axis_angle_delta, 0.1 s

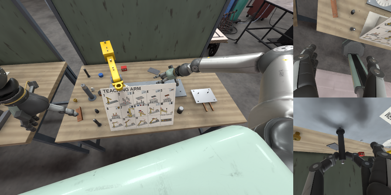R 679 -328 97, 63 24 -74, -34 94 1, 11, tips 0 -15 144, 23 79 144, 0 14 146, -23 79 144. L 391 287 302, 0 0 -100, 0 -100 0, 126, tips 0 76 145, 23 -74 147, 0 -74 147, -23 -74 147. Base. Camera 123 -20 705, 54 -16 -83, -28 -96 0

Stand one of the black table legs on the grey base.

right position: -0.2 -0.1 -0.4; rotation: -0.46 0.88 -0.15 0.2; gripper: 0.0; thumb: 0.0 1.6 -0.7; index: 0.0 0.0 0.0; middle: 0.0 -2.2 -1.0; ring: 0.0 0.0 0.0
left position: 0.0 0.0 0.0; rotation: 0.23 -0.93 -0.29 0.1
